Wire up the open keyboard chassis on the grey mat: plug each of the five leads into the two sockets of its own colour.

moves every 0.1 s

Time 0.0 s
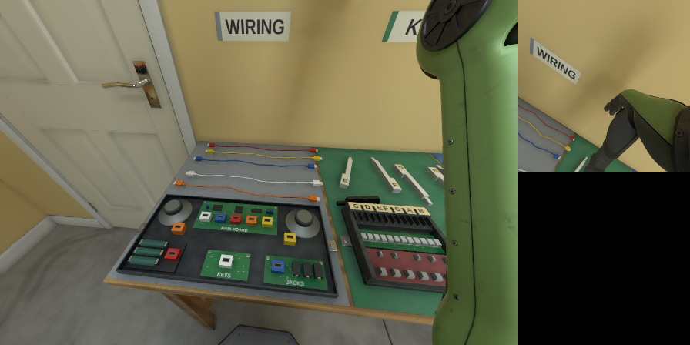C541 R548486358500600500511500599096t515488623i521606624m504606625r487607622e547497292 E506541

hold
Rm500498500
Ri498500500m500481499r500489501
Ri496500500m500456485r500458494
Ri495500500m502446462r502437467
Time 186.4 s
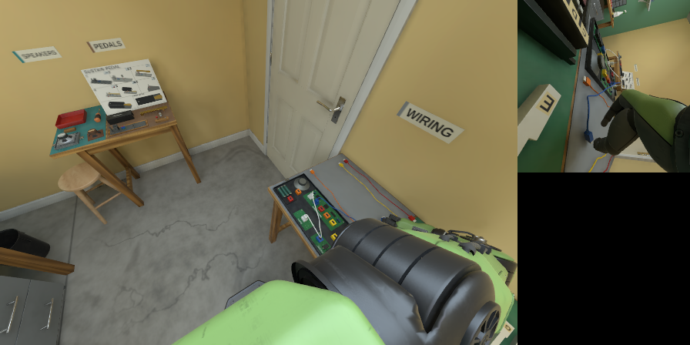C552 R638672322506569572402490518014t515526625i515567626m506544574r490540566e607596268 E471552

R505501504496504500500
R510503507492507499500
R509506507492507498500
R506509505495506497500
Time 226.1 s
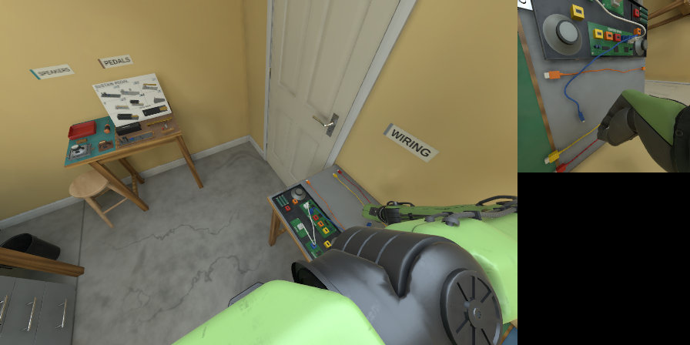C552 R634683331570570518436549559000t514542624i517553626m506543568r490542560e615572275 E471552

R502515499505498517500
R502514498506499517500
R502514497507499516500t501503499
R502513496509499515500
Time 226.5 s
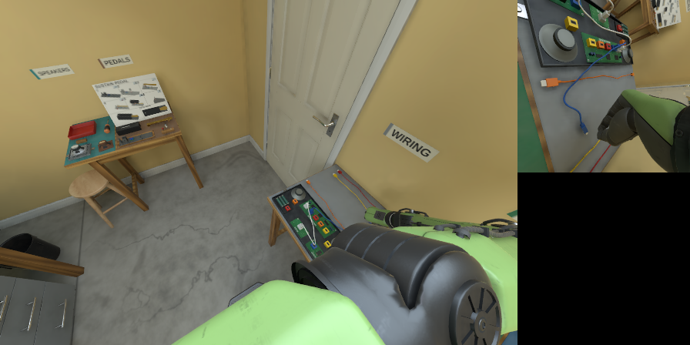C552 R634690331550583525425527561000t514542624i517553626m506543568r490542560e613583268 E471552

R501512497509500514500
R500511497509501511500t501503498
R499510497508501509500
R500508497507501507500
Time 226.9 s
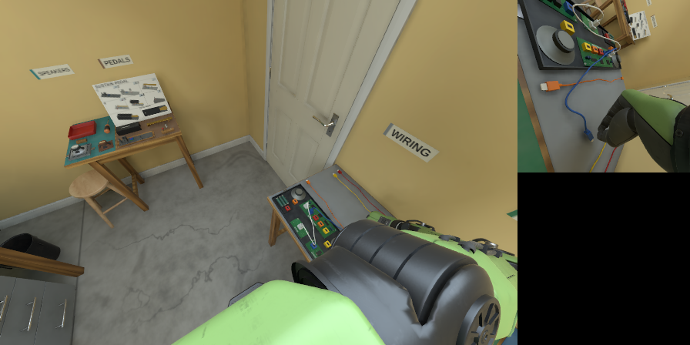C552 R634695330536586536423506563000t515541623i517553626m506543568r490542560e608595264 E471552

R500506498505501504500
R500503499503501502500t500504499
hold
hold
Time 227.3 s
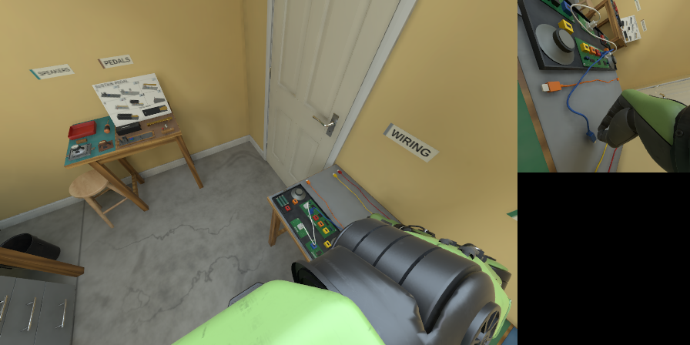C552 R634697329533586540423499564000t514542623i517553626m506543568r490542560e605599265 E471552

hold
R499504504500503499500
R499508508501505498500
R497510509502505498500
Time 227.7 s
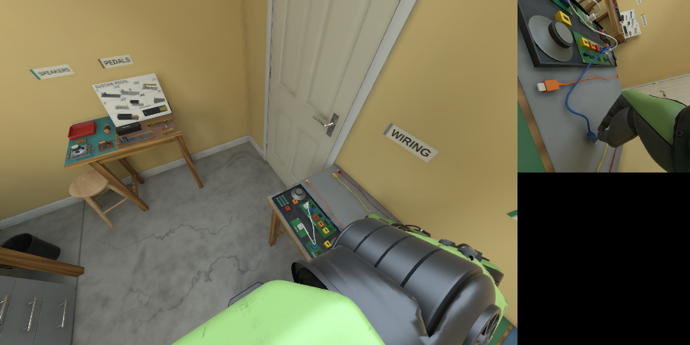C552 R634699331536585539426500568000t514542623i517553626m506543568r490542560e604601265 E471552

R497509507502503498500
R498508503502502498500
R500506499502500498500
R502503497
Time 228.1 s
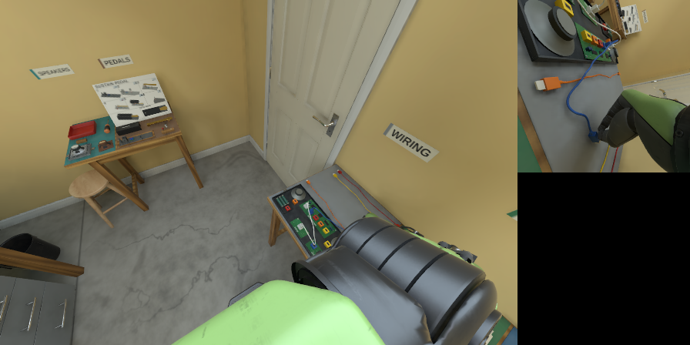C552 R633701332539582541428500569000t513542623i517553626m506543568r490542560e600605267 E471552

R503502496t502511496i502489495
R504502496t504520491i504480490m500501499r500500499
R504502496500500500500t505523489i505477488m500501498r500501498
R504502495t505517493i504482492m500500497r500501497
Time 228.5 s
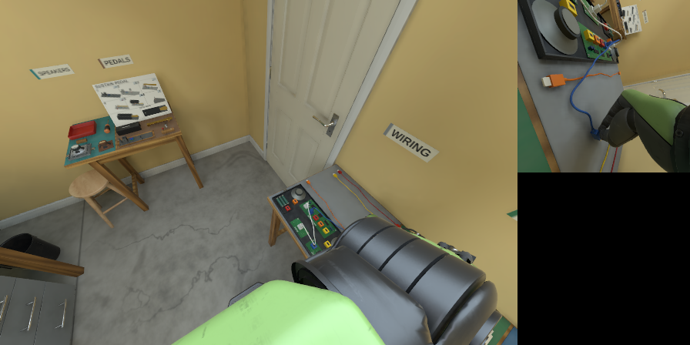C552 R635702331539582541428500569000t511545622i517552625m506544566r490542559e600606267 E471552

R504502495500500499500t505511496i503488495m500500498
R504503496501500499500t505512496i503487495r500499500
R503505496501501499500t505508498i502491497m500500501
R502506497501501499500t504505499i499494498m500500502r500499502
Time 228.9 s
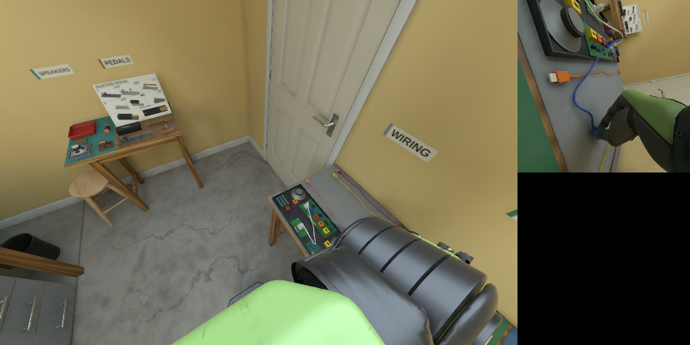C552 R637702330541581543428500569000t511544623i518552625m506544566r490541558e599607268 E471552

R502507496501501499500m500500503r500500503
Rt504506499m500500503r500500503
R501506498t504509498i501491497
Rt505510498i502490497
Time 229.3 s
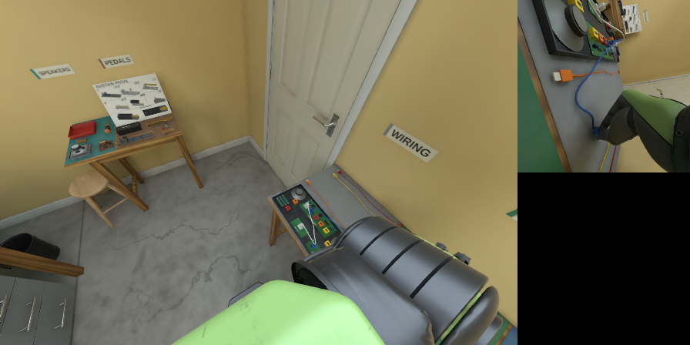C552 R637703330542580544428499570000t511544624i516553626m506544569r490541561e597609269 E471552

Rt505511497i502489496
Ri502488496r500500499
R501506499499500500500t504506498i501493497m500500501r500500501
R502506498500500499500t504496500i500501499m500499503r500499503
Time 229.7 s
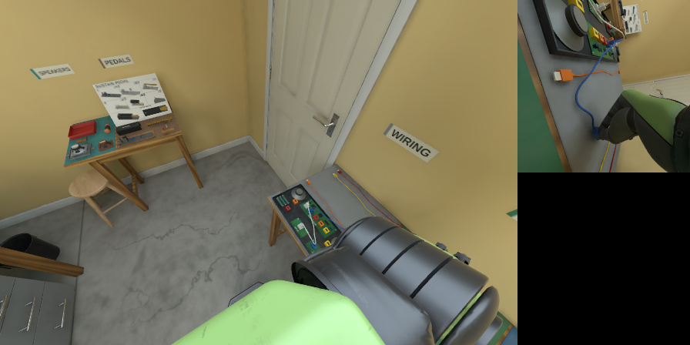C552 R638702330542579544428499569000t511543624i516553626m506544570r490541562e597609270 E471552

R502506498500501499500t504490500i499508499m500499505r500499505
R501505499t503490501i499508500m500500504
R500504498i499509501
R499504498500501499500t502494501i499509502
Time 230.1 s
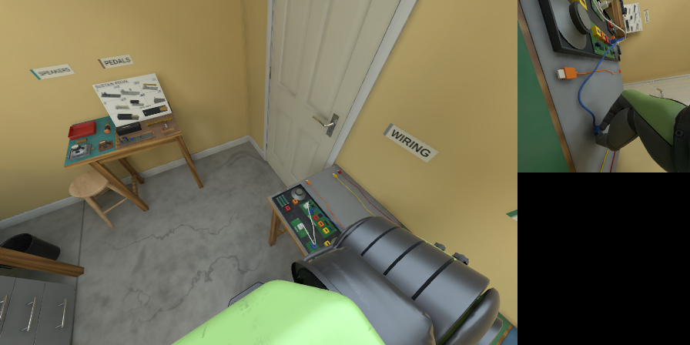C552 R638704329543579544428500570003t514534625i516559625m506544574r490540566e595610270 E471552

R500505499i499508502
Rt500499500
Rt500501499
Ri500498500
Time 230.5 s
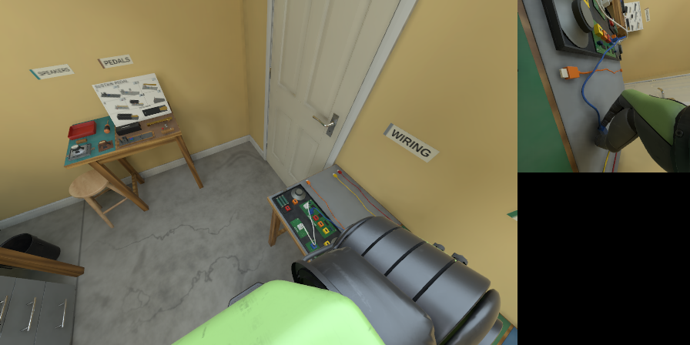C552 R637705329544578544429500570008t515532624i515566626m506544574r490540566e594611270 E471552

Rt500501500i500497500
Ri500496499
hold
hold
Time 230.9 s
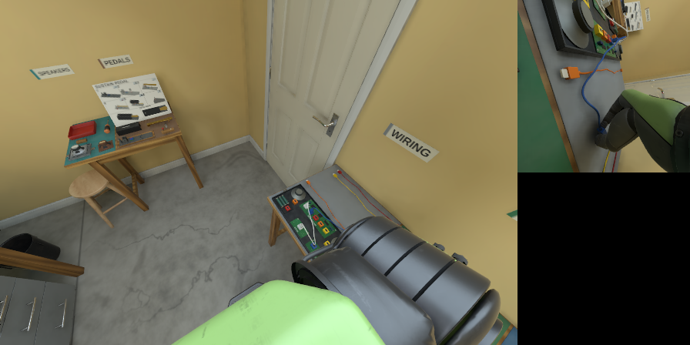C552 R637705328544578544429500570005t515533625i515561625m506544574r490540566e594611270 E471552

hold
hold
R501496500498501502500
R501492500495501505500
